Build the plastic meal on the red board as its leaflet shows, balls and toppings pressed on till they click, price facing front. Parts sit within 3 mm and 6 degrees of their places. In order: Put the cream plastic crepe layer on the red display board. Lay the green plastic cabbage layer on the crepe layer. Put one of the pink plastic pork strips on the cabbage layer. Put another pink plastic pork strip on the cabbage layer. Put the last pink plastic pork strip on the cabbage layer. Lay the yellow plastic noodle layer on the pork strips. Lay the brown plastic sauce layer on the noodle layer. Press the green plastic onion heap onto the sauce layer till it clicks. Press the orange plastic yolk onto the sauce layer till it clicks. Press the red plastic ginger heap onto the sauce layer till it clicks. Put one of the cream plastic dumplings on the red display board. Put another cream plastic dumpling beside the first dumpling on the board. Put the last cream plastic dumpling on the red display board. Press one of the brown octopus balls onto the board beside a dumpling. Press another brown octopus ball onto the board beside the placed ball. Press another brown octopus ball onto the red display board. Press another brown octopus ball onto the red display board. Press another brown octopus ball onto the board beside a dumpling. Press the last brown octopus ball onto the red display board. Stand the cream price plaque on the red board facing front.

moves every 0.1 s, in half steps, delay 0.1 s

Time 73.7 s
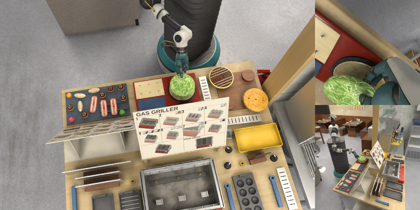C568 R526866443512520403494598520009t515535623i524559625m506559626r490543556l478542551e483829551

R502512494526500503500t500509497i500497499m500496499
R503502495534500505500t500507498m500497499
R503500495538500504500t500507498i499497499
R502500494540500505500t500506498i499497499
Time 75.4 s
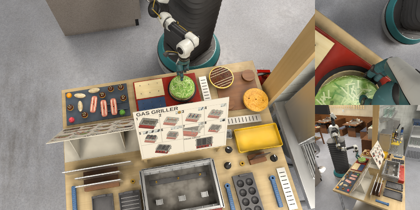C568 R527869443509571430488571570023t514530623i524569626m506567626r490543557l478542552e495824530

R498494524t501492501i500504499m500505499r500499503l501498505
R499496529504500501500t501498501i500501500r500499506l501499504
R497496526504500501500i500499500m500499500l500500503
R497496526504500501500t500501500i500498500m500498500r500499505
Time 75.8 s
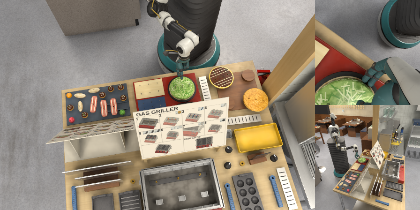C568 R526869448509573432488568572034t515523625i524572625m506572625r490541563l478540557e492823532

R498492524r500500502l500500502
R500482523498500499500r500500501
R499466520494500498500r500500501
R499448518490500497500l501499501
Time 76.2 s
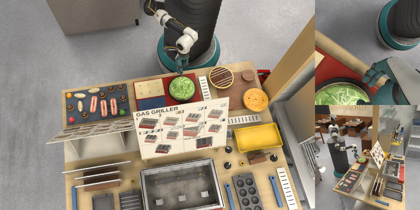C568 R525866452509572432488569571032t515524624i524571625m506571625r490540566l478540559e486821533

R498452514490500499500
R500472508
hold
hold
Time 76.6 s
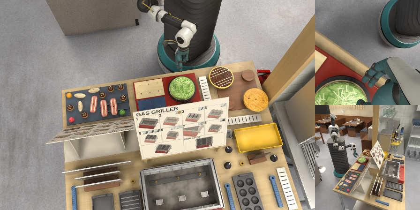C568 R525859454509569428488572568032t515524624i524571625m506571625r490540566l479539560e479816533

hold
B502498495
B506493482
B512486464
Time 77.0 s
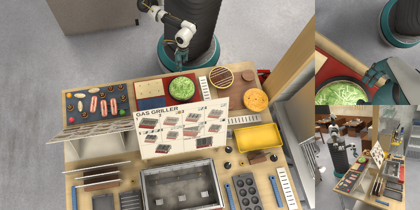C568 R522859453507569428490572568032t515524624i524571625m506571625r490540566l479539560e478816533

R501500496 B516479449
B519475441
B520474440
B518477445
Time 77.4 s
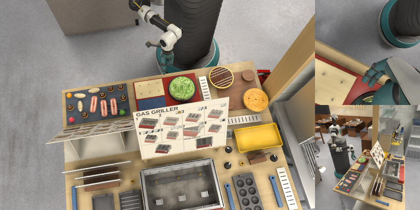C568 R493860448496569428501572569032t515524624i524571625m506571625r490540566l479539560e463816535

B513483459
B507490476
hold
R502494507500500500500
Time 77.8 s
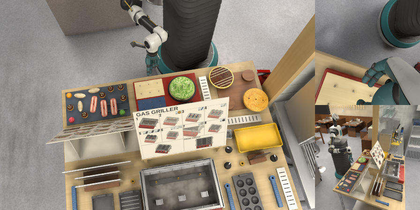C568 R479860448490569429507572569032t515524624i524571625m506571625r490540566l479539560e456816537

hold
hold
R499500496
hold
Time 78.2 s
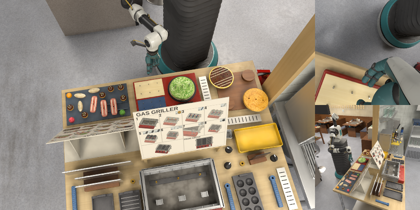C568 R479859449490569429507572569032t515524624i524571625m506571625r490540566l479539560e456816537

hold
hold
hold
R498494499498516499500
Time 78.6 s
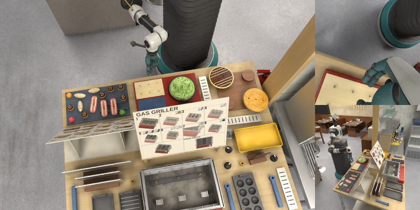C568 R479859448490569429507572569032t515524624i524571625m506571625r490540566l479539560e456816537

R495492497496532499500
R494488492494548500500
R492488492492556500500
R490486491490560499500
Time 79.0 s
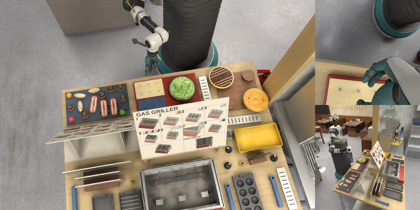C568 R477858447469567432527574561032t515524624i524571625m506571625r490540566l479539560e461819535

R490486491490560497500
R490486489490560497500
R489486489488560499500
R489486489486560498500
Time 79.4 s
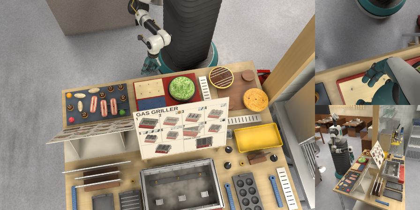C568 R473855445444563446550577539032t515524624i524571625m506571625r490540566l479539560e467822531

R488486491486560496500
R489484489486560496500
R487484488486560496500
R489486489485560496500
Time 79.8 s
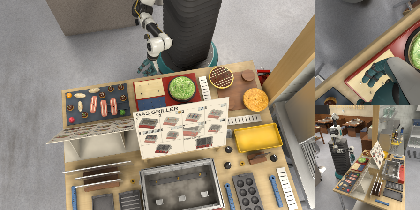C568 R470853444427561468562578507032t515524624i524571625m506571625r490540566l479539560e472823527

R487486488485560496500
R485484488482558497500
R483482487482558497500
R484484490483558495500
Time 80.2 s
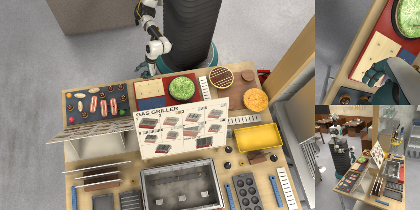C568 R466851442421561494560575472032t515524624i524571625m506571625r490540566l479539560e476822523

R484484490481558495500
R482482489480558497500
R482482489480558497500
R482482489478558496500
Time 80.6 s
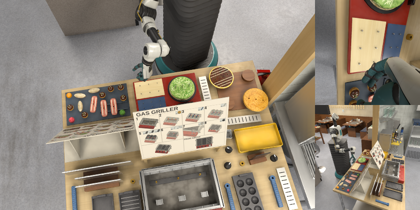C568 R463848440425564518544567441032t515524624i524571625m506571625r490540566l479539560e477819519

R480484490478558496500
R480484490478556496500
R482482491476556496500
R479482492476556496500
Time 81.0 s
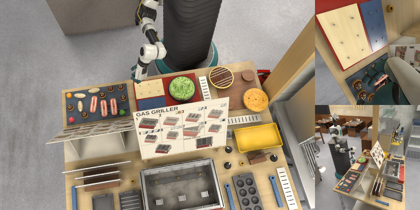C568 R459846438439571535517555418032t515524624i524571625m506571625r490540566l479539560e477817516

R479482492476556496500
R479482492476556496500
R479482494474556497500
R478482496474554497500
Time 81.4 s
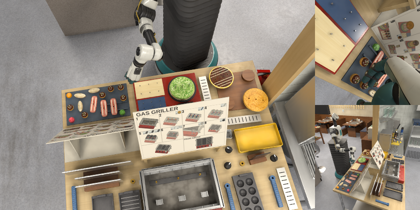C568 R455843436457579543484540410032t515524624i524571625m506571625r490540566l479539560e475814514

R480482497474554497500
R481482495472556497500
R481482495472556497500
R478482496472556497500
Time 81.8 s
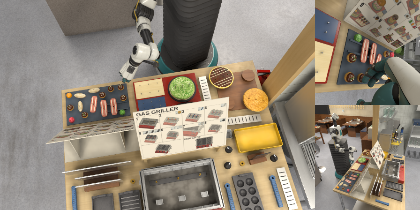C568 R451841435476588540450524417032t515524624i524571625m506571625r490540566l479539560e473812514

R478482498472554497500
R480482499471554499500
R482482497471554499500
R482482497469552498500
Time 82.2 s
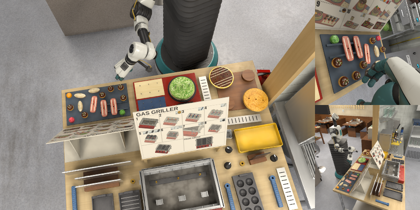C568 R447838433491596528422511439032t515524624i524571625m506571625r490540566l479539560e471810514

R482482499469552498500
R481484501469554500500
R484486500469552500500
R487488501475542500500
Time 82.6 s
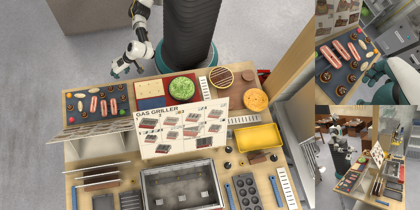C568 R444836432499600508405502470032t515524624i524571625m506571625r490540566l479539560e468809514

R492488500484528500500
R496492501492514500500
R499494502
hold
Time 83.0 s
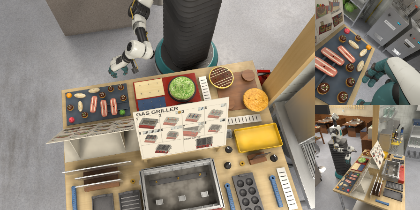C568 R442835431500600500402500483032t515524624i524571625m506571625r490540566l479539560e468809514

hold
hold
hold
R501496504
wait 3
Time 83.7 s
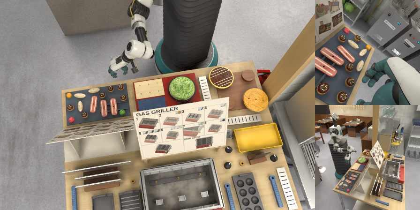C568 R442835432500600500402500482032t515524624i524571625m506571625r490540566l479539560e468808515

B499499501
B498495503
R501496502 B496489507
B494483511
B492478514
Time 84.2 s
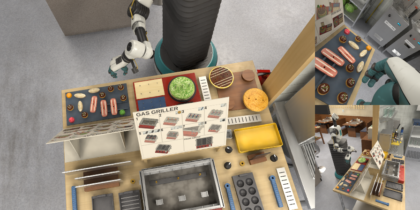C568 R442834430500600500402500481032t515524624i524571625m506571625r490540566l479539560e465808513

B490474517
B488470520
B487466522
B486463524
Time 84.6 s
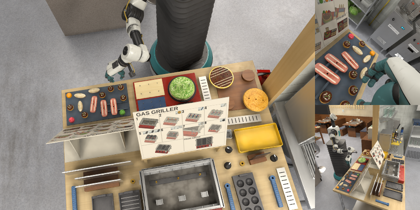C568 R437835423500600500403500476032t515524624i524571625m506571625r490540566l479539560e456808507

B485461525
B485461525
B486461526
B486461526
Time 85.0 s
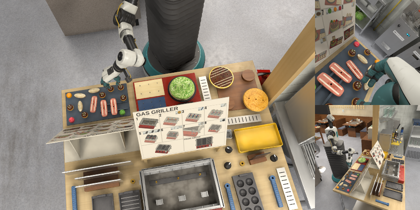C568 R432835414500600500405500469032t515524624i524571625m506571625r490540566l479539560e445808498

B486462524
B487465522
B488469520
B489473518
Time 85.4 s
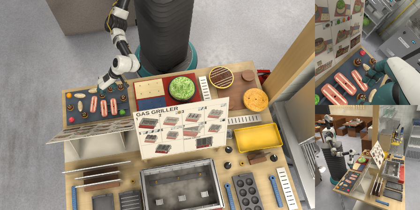C568 R428835404500600500407500462032t515524624i524571625m506571625r490540566l479539560e435809490

B491477515
B493482512
B496488508
B498494505
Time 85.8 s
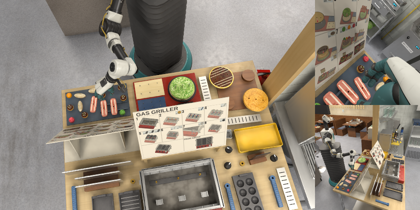C568 R426835399500600500409500458032t515524624i524571625m506571625r490540566l479539560e430809485

hold
hold
hold
hold
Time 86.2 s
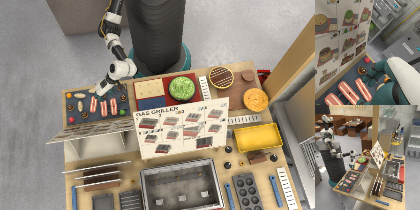C568 R427834398500600500409500458032t515524624i524571625m506571625r490540566l479539560e430809485

hold
Rt500498501i500503501
Rt500484502i500519500m500510500r500499505l500500501
Rt499465498i499537495m500529498r498509529l500500515
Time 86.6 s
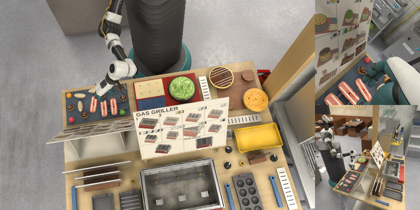C568 R427835398500600500409500458036t515522625i524573626m506571625r490540567l479539560e430808485

Rt499452487i498544487m499545491r495544547l497520540
Rt500458481i497536484m498545483r494580533l492562538
Rt500475484i498522487m498529486r499577506l490583505
Rt501490491m499514491r503540492l491561482
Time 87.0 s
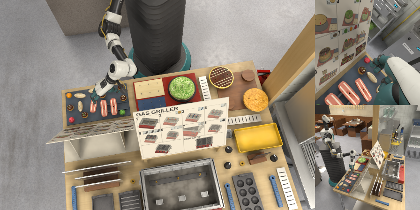C568 R427835398500600500409500458096t515469612i521623612m505622614r484601616l473581607e430808485

Ri500504497r503517492l500522485
Rr501507496l501507493
R503504505500492500500t500507507i500488510m500488510r500491508l504493507
R503516505500476500500t500512509i500488510l502492508
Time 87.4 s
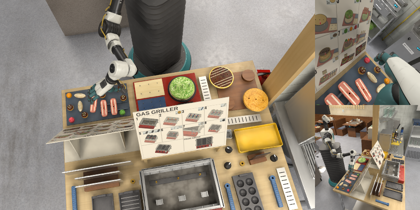C568 R427835398500600500410500457096t516464607i521629608m504630609r487630606l470623586e429809485

R502532507498460501500t500512509i500486510m500487510r500488509l502491509
R502542509498448501500t500509505m500494503l500497503
R504548509498442499500t500505503i500494504m500494504r500495503l500496504
R504548509498440499500t500503502i500497502l500496503
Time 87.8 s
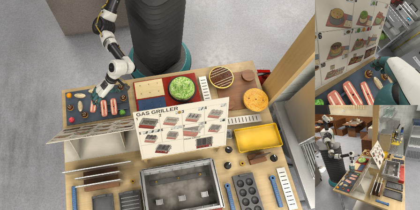C568 R427842399499600499426499433096t515478617i521614620m504615620r487615617l472613596e415807493

R504550509498440499500t500504502
R506550508498438499500t500499500i500497501m500498501
R506550508498438499500t500496498i500499500m499500500
R504550507498440499500t500500499m500499500
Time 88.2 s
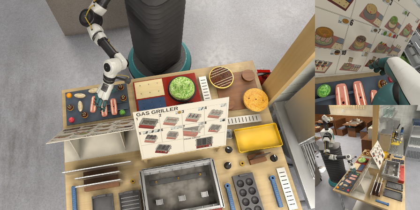C568 R428853400499600498461498408096t515480619i521610622m504612623r487613618l472610599e402798498

R502550507498440499500t500503501i500502499m500500499
R502550507498440499500
R503544505496446499500m500501500
R503534505496458499500
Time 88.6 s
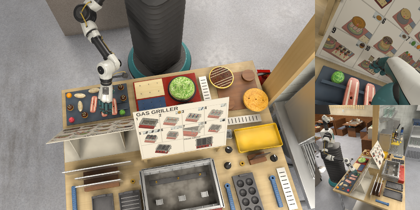C568 R428864401500600498501498400096t515482620i521611621m504611622r487613618l472610599e399797501

R503518505498474499500
R501506502
hold
hold
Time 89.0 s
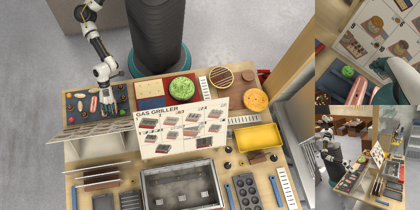C568 R429868401501600497517496402096t515482620i521612621m504612622r487613618l472610599e399798501

hold
R502514501499500502500
R502534501
R504542501
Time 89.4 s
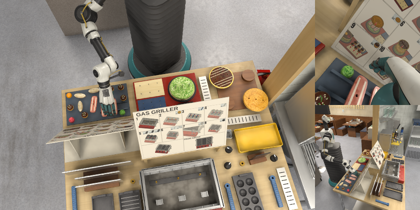C568 R428870401500600496517496402096t515482620i521612621m504612622r487613618l472610599e402803502

R502534501
R501522502
R501514502
hold
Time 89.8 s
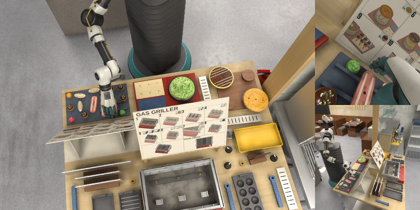C568 R429877401500600496517496402096t515482620i521612621m504612622r487613618l472610599e406809503

hold
hold
Rt500510505i500490505m500487503r500489503l500491506
Ri500489505
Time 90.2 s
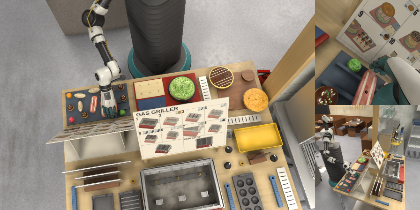C568 R429878401500600496517496402096t515484621i521610622m504609623r487610619l472607600e406809503

Rt500510503l500495503
Rt500505502i500498501m500502501r500497501l500498501
Rt499506502i500498501
Rm500501500
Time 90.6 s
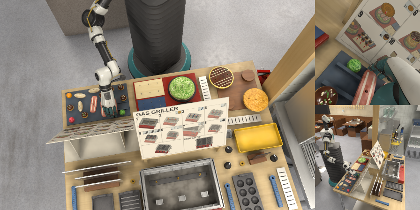C568 R429878401500600496517496402096t515488623i521607624m504605626r488601621l472599605e406809503

Ri500495502
Rt501505502l500501499
R501492502
R501480502
R501456502
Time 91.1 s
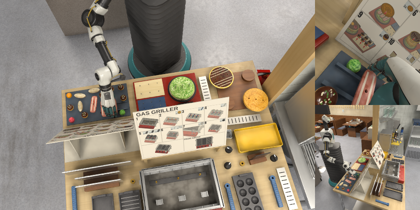C568 R429877401500600496517496402096t515487623i521606624m504605625r488601622l473597606e405808503

R499428502
R503428503
R503458503
hold
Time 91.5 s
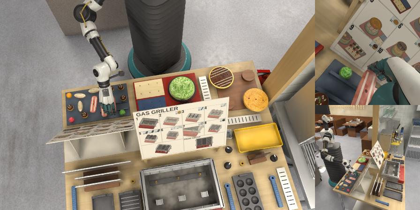C568 R429866401500600496517496402096t515487623i521606624m504605625r488601622l473597606e398795501

hold
hold
hold
R528490510
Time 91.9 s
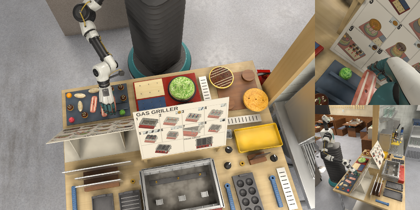C568 R429866401500600496517496402096t515487623i521606624m504605625r488601622l473597606e398795501

R559484520
R588478528
R600476529
R608478531
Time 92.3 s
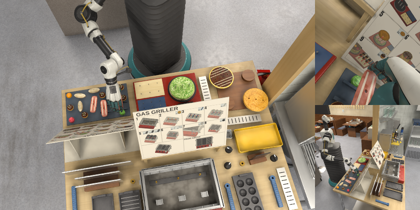C568 R444862405500600496517496402096t515487623i521606624m504605625r487601622l473597606e401801502

R608478529
R610480529502500499500
R606480528
R608482531
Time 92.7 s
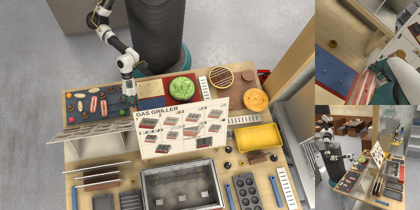C568 R466859411501600497517497401096t515487623i521606624m504605625r487601622l473597606e416819504

R608482531
R608484531
R608486531
R610488531
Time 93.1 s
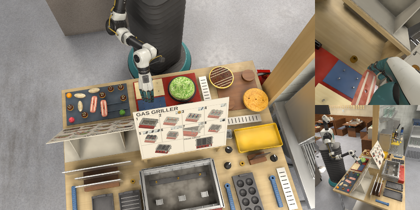C568 R487856418501600497517497401096t515487623i521606624m504605625r487601622l473597606e441832508

R608488531
R608492531
R608494531
R608498531502500499500
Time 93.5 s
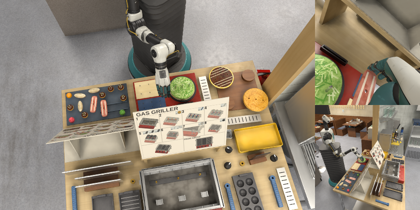C568 R509855424501600497517497401096t515487623i521606624m504605625r487601622l473597606e468837513

R608502531
R606510530
R602516529
R580518526
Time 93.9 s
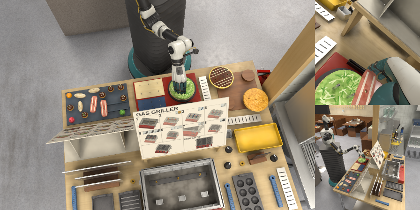C568 R531857429501600499517498401096t515487623i521606624m504605625r487601622l473597606e488834520

R555516519
R527510509
hold
hold
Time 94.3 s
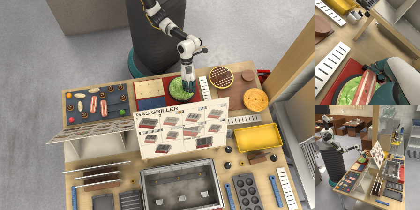C568 R538860432501600499517498401096t515487623i521606624m504605625r487601622l473597606e493833522

Rt500506502i499496501
hold
R499498504
R499502502
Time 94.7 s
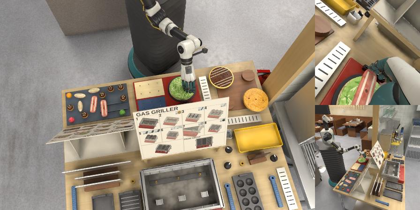C568 R538860432501600499517498401096t515488623i521606624m504605625r487601622l473597606e493833522

R498504501
R496506501
R498506501
R499506502
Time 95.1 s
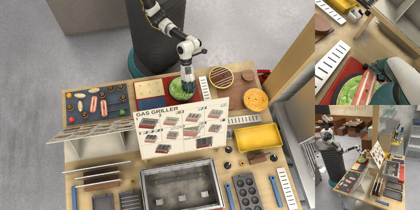C568 R538862431501600499517498401096t515488623i521606624m504606625r487601622l473597606e492833522

R499504502
R499504502
R501504502
hold
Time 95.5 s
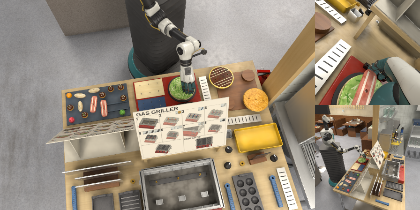C568 R538863431501600499517498401096t515488623i521606624m504605625r487601622l473597606e492833522

hold
hold
R499506502499500504500
R501518502498500506500
R501526502498500508500
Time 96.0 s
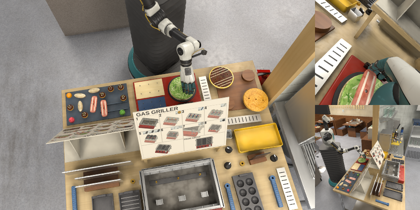C568 R538865431500600498517498401096t516488623i521606624m504605625r487601622l473597606e492833522

R501524502498500508500
R501512502t499505501
R501502502499500502500
hold
